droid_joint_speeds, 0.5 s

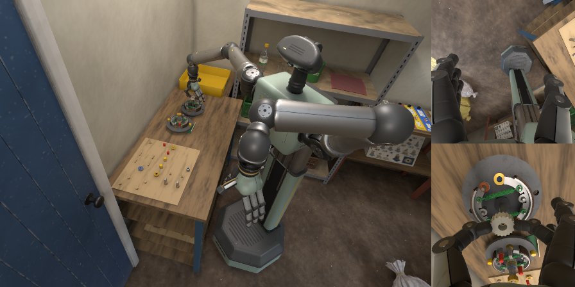R joints 80 111 -113 67 -63 16 -74, 102 -792 114, 0 2 -100, -54 84 2, 26, tips 0 -24 129, 23 78 145, 0 20 131, -23 78 145. L joints 155 32 -138 100 -78 49 -129, 494 265 508, 0 0 -100, 0 -100 0, 126, tips 0 76 145, 23 -74 147, 0 -74 147, -23 -74 147. Torso joints 844. Base. Camera 809 546 1135, -42 -58 -70, -85 52 8

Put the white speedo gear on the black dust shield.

[0.00, -0.01, -0.03, -0.01, 0.02, 0.01, 0.01, 0.91, 0.000, 0.000, 0.000, 0.000, 0.000, 0.000, 0.000, 0.000, 0.000, 0.000, 0.000, 0.000, 0.00, 0.00, 0.00, 0.00, 0.00, 0.00, 0.00, 0.00, 0.000, 0.000, 0.000, 0.000, 0.000, 0.000, 0.000, 0.000, 0.000, 0.000, 0.000, 0.000, 0.000, 0.000, 0.000, 0.000]
